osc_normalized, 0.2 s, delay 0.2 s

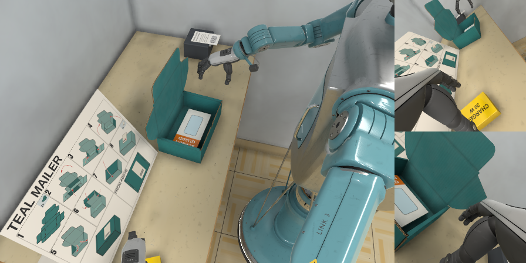R 475 -142 892, 17 4 -98, 95 25 17, 82, tips 15 -2 124, 21 95 125, 4 96 125. L 394 512 863, 0 -1 -100, -60 80 -1, 96, tips 15 9 124, 21 -103 125, 4 -103 125. Base. Camera 196 632 1630, 25 -56 -79, -91 -41 0

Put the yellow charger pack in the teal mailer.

[0.000, 0.000, 0.000, 0.000, 0.000, 0.000, -0.72, 0.000, 0.000, 0.000, 0.000, 0.000, 0.000, 0.000, 0.000, 0.000, 0.001, 0.007, -0.112, 0.000, 0.000, 0.000, -0.89, 0.000, -0.038, -0.001, 0.000, 0.025, -0.001, 0.000, 0.042, 0.000, 0.000, 0.000, 0.000]
